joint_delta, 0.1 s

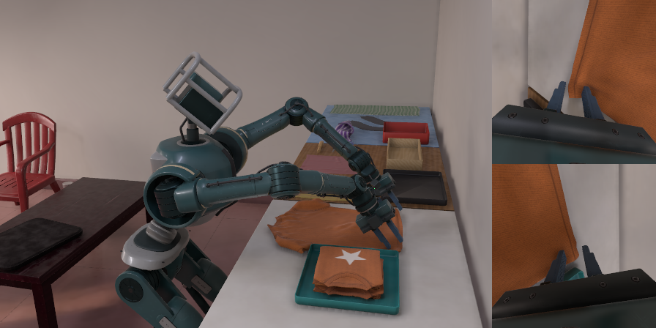R joints 102 -2 -119 64 -102 56 -14, 642 35 32, 59 0 -81, 81 0 59, 32. L joints -61 143 36 86 86 -31 -36, 640 291 30, 59 -1 -81, -81 0 -59, 32. Torso joints 218. Base. Camera 626 -1529 781, -26 92 -31, 97 26 -3

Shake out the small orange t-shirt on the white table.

R513506510509512511492503 L515496506503529477472503 B500500500
